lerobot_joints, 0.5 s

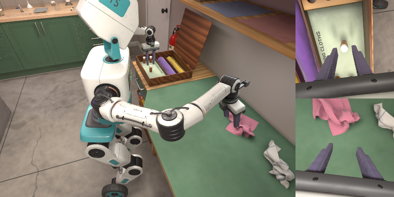R joints 105 38 -97 76 -87 75 -157, 638 -218 160, 35 11 -93, 28 -96 0, 63. L joints 80 106 -73 123 96 -94 -56, 276 475 87, 0 0 -100, -96 -28 0, 38. Torso joints 280. Base. Camera 215 -790 812, 2 75 -66, 100 -4 -1
{"right_j1.pos": 105.1, "right_j2.pos": 37.6, "right_j3.pos": -96.8, "right_j4.pos": 75.9, "right_j5.pos": -87.0, "right_j6.pos": 75.0, "right_j7.pos": -157.5, "right_grip.pos": 49, "left_j1.pos": 79.9, "left_j2.pos": 106.0, "left_j3.pos": -73.4, "left_j4.pos": 122.7, "left_j5.pos": 96.0, "left_j6.pos": -94.3, "left_j7.pos": -56.4, "left_grip.pos": 30, "t1.pos": 279.6, "forward.pos": 0.0, "left.pos": 0.0, "turn_left.pos": 0.0}

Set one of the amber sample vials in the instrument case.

{"right_j1.pos": 105.0, "right_j2.pos": 37.6, "right_j3.pos": -96.9, "right_j4.pos": 75.9, "right_j5.pos": -87.0, "right_j6.pos": 74.9, "right_j7.pos": -157.4, "right_grip.pos": 49, "left_j1.pos": 79.0, "left_j2.pos": 105.8, "left_j3.pos": -74.5, "left_j4.pos": 122.4, "left_j5.pos": 95.4, "left_j6.pos": -92.9, "left_j7.pos": -56.6, "left_grip.pos": 30, "t1.pos": 279.4, "forward.pos": -0.1, "left.pos": 0.0, "turn_left.pos": 0.0}
